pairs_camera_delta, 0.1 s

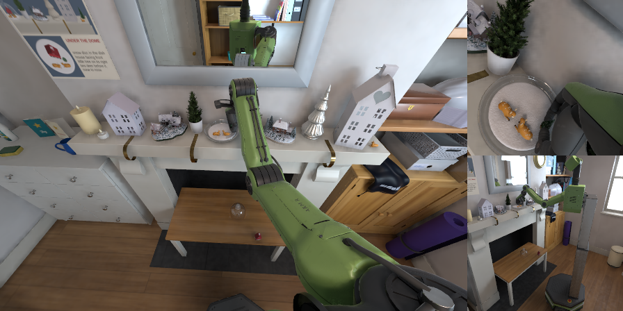R -6 -108 707, 3 78 62, -24 -59 77, 2, tips 18 33 106, 18 58 108, 7 44 66, -10 42 59. Base. Head -14 45. Camera 1198, 0 -71 -70

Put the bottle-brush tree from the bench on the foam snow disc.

position x=+0 y=+6 z=+6 rotation rx=+0.2 ry=+0.0 rz=+0.1 grip=-2 thumb thumb_x=+0 thumb_y=+2 thumb_z=-1 index index_x=+1 index_y=-3 index_z=-2 middle middle_x=+0 middle_y=+0 middle_z=+1 ring ring_x=+0 ring_y=+0 ring_z=+0 | base forward=+0 left=+0 turn_left=+0.0 | head pan=+0.1 tilt=-0.1
